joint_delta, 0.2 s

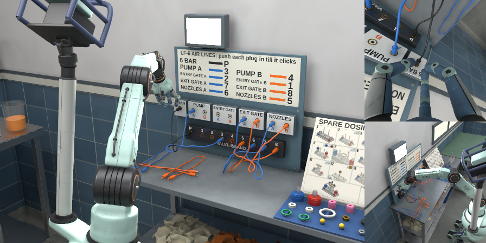R joints -40 32 56 -21 58 -59, 580 402 1118, 48 13 -87, -25 97 0, 16, tips 0 -32 146, 6 3 146, -8 4 147. Torso joints 230. Base. Camera -728 -995 1677, 67 67 -32, 70 -71 -3

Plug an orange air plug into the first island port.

R468439613437499651499t500500500i499500499m501500499 B500500500
